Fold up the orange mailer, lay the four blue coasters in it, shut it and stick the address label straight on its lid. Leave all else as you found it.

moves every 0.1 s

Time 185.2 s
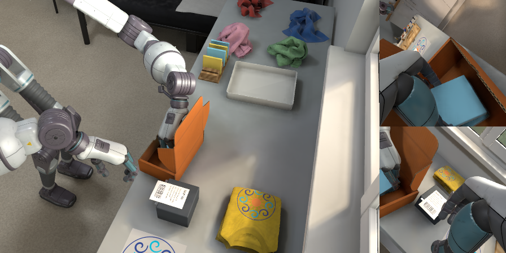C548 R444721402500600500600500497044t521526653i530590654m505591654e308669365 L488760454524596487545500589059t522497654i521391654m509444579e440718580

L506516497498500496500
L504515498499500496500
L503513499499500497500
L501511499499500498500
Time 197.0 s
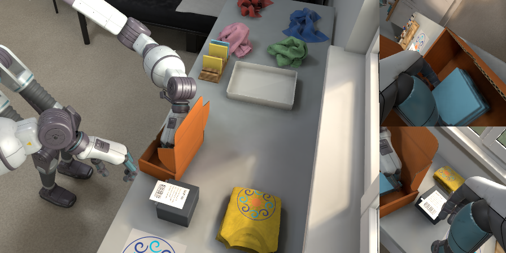C548 R444721402500600501600500497044t521526653i530590654m505591654e308669365 L491765452528595485546500589058t521497654i521391654m509444578e438721579

L500503500
hold
hold
hold
L500500501t500493501i501506501
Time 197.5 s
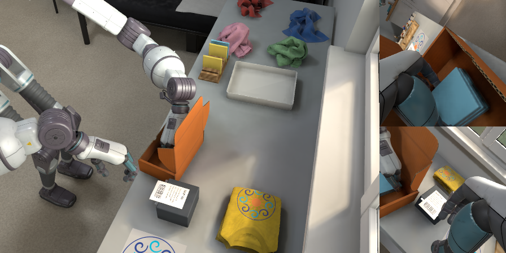C548 R444721402500600501600500497044t521526653i530590654m505591654e308669365 L491765452529595485546500589059t521497653i521391654m509444578e438721579

L501500502t500498500i500502500
L501500502t500501500i499500500
Li500500499
Lt500501500i500499500
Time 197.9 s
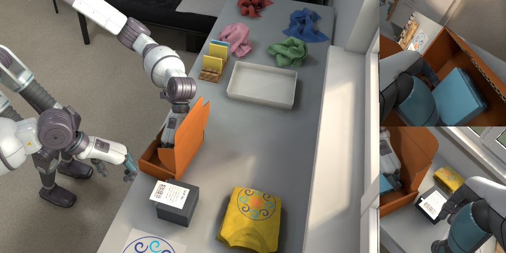C548 R444721402500600501600500497044t521526653i530590654m505591654e308669365 L491765453529595485546500589061t521498653i521390654m509444578e438721580

L500499500t500501500
L500496500t500503500i500497500
L500489500t500506500i500492500m500501504
L500475500t500508500i500490500m500500507
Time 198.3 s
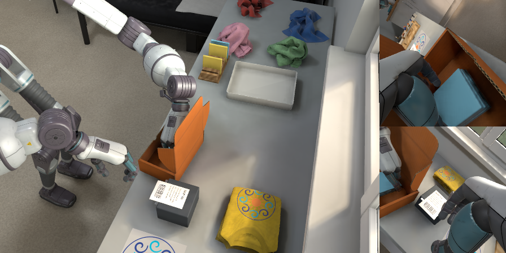C548 R444721402500600501600500497044t521526653i530590654m505591654e308669365 L491762453529595485546500589068t521503653i521384654m509445580e438721580

L500463501t501505500m500500507
L501456503500499500500t501501500m500500508e513483506
L502457510m500500507
L505465529500498501500m500501506
